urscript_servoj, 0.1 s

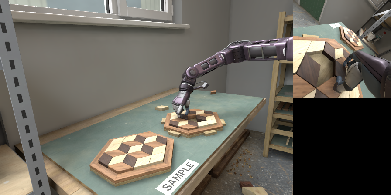R joints 88 46 -109 85 121 -42 -48, 530 -131 39, -4 2 -100, 33 94 1, 21, tips 14 16 91, 14 61 92, 5 37 54, -8 35 48, -18 34 44. Torso joints 590. Base. Camera 378 679 359, 36 -90 -26, -93 -36 -5
servoj([1.5439, 0.8013, -1.8982, 1.4880, 2.1132, -0.7294, -0.8416])
rq_move(190)
set_thumb([0.014, 0.016, 0.091])
set_index([0.014, 0.061, 0.092])
set_middle([0.005, 0.037, 0.054])
set_ring([-0.008, 0.035, 0.048])
set_little([-0.018, 0.034, 0.044])
set_torso([0.590])
set_base([0.000, 0.000, 0.0000])

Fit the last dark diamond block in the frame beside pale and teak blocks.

servoj([1.5342, 0.7971, -1.8915, 1.4748, 2.1189, -0.7336, -0.8564])
rq_move(239)
set_thumb([0.014, 0.024, 0.089])
set_index([0.015, 0.053, 0.089])
set_base([0.000, 0.000, 0.0001])
